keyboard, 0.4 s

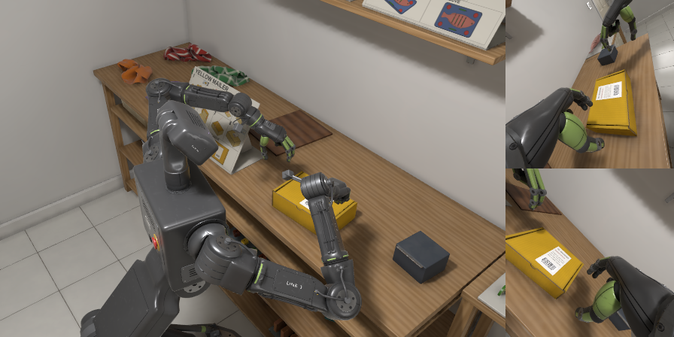R 231 991 1097, 11 98 14, 58 -18 79, 69, tips 15 5 124, 24 89 125, 6 89 125, -10 40 66, -22 39 60. L 81 989 1344, 16 99 -4, -95 17 27, 67, tips 15 -6 125, 24 -88 125, 7 -88 126, -10 -40 66, -21 -39 60. Base. Camera 2022, 0 61 79, 100 0 0

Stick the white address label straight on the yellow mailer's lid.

R> d6 r30 s18 z7 thumb 0 -2 0 index 0 1 0 middle 0 2 0 L> a18 r30 w7 z8 thumb 0 2 0 index 0 -2 0 middle 0 -2 0
